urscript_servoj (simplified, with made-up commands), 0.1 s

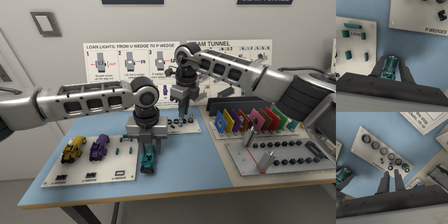R joints 87 21 -81 68 -96 97 0, 545 -113 73, 0 0 -100, 74 -68 0, 14. L joints 87 17 -92 92 88 -87 68, 431 14 21, -1 0 -100, -13 -99 1, 40. Torso joints 365. Base. Camera 127 -9 393, 80 -9 -59, -11 -99 0
right: servoj([1.5234, 0.3589, -1.4060, 1.1878, -1.6682, 1.6922, -0.0067])
right: rq_move(222)
left: servoj([1.5258, 0.2892, -1.6101, 1.6038, 1.5348, -1.5180, 1.1838])
left: rq_move(163)
set_torso([0.365])
set_base([0.000, 0.000, 0.0000])

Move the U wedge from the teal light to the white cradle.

right: servoj([1.5230, 0.3603, -1.4055, 1.1901, -1.6676, 1.6913, -0.0039])
right: rq_move(223)
left: servoj([1.5537, 0.2908, -1.5851, 1.6085, 1.5624, -1.5500, 1.1988])
set_base([0.000, 0.000, -0.0001])
